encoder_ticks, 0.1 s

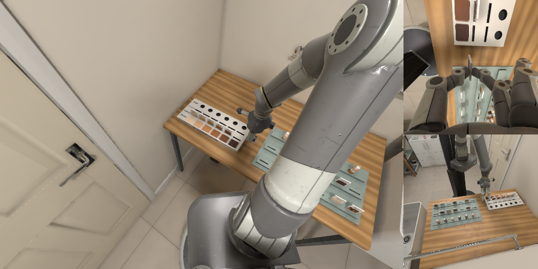R joints 38 24 22 130 -36 28 41, 465 -140 159, 8 -8 -99, 77 -63 11, 0, tips 0 -13 175, 30 105 172, 0 10 177, -30 96 176. Torso joints 797. Base. Camera 10 150 893, 55 -5 -84, -9 -100 0
2475,2322,2302,3529,1634,2367,2515,0,0,-13,175,30,105,172,0,10,177,-30,96,176,797,0,0,2048

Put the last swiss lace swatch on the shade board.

2405,2352,2294,3476,1627,2397,2558,0,0,-1,170,30,108,170,0,-11,168,-30,96,176,797,0,0,2048
